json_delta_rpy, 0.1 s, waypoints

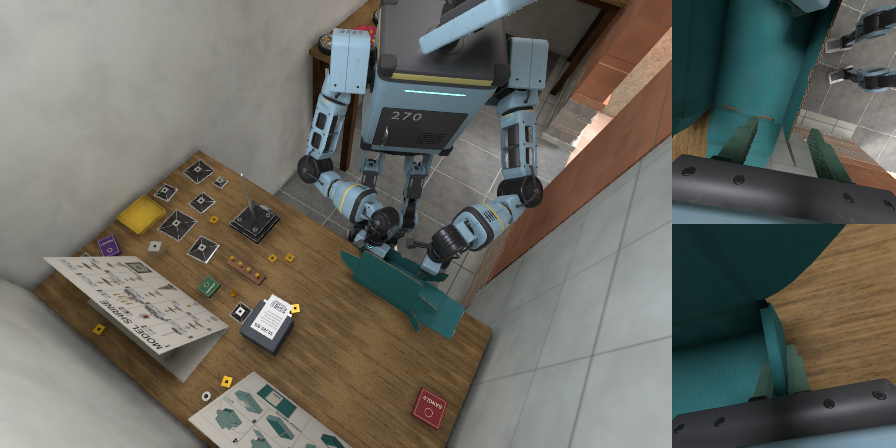R 472 -153 24, 42 -27 -87, -52 -85 1, 9. L 495 42 111, -7 -4 -100, -90 44 4, 62. Base. Camera 945 -275 1116, -50 2 -86, -5 100 6

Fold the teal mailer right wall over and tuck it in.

{"right": {"position": {"x": -1.4, "y": -1.3, "z": -2.0}, "rotation": {"roll": -0.4, "pitch": -0.1, "yaw": -0.1}, "grip": 0.06}, "left": {"position": {"x": 11.4, "y": 5.6, "z": 5.8}, "rotation": {"roll": -7.6, "pitch": 1.8, "yaw": 12.4}, "grip": 0.49}, "base": {"forward": -0.2, "left": 0.3, "turn_left": 0.0}}
